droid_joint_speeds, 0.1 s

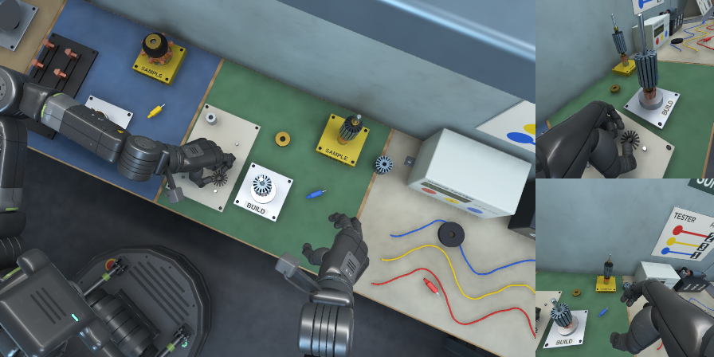R joints 140 52 -83 92 -84 79 -125, 603 -213 1012, 2 38 -92, 100 -7 0, 55, tips 15 12 124, 24 82 126, 6 81 126, -10 40 66, -21 39 59. L joints 122 42 -93 117 70 -61 80, 550 42 808, -6 -33 -94, -99 17 0, 13, tips 17 -27 107, 18 -66 107, 6 -43 74, -10 -40 66, -21 -39 60. Torso joints 78. Camera 518 -158 1800, 11 11 -99, 71 -71 0

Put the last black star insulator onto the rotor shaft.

[0.00, 0.00, 0.00, 0.00, 0.00, 0.00, 0.00, 0.43, 0.000, 0.000, 0.000, 0.000, 0.000, 0.000, 0.000, 0.000, 0.000, 0.000, 0.000, 0.000, 0.000, 0.000, 0.000, -0.11, -0.01, -0.04, 0.02, -0.15, 0.04, 0.06, 0.87, 0.000, 0.000, 0.000, 0.000, 0.000, 0.000, 0.000, 0.000, 0.000, 0.000, 0.000, 0.000, 0.000, 0.000, 0.000, 0.000]
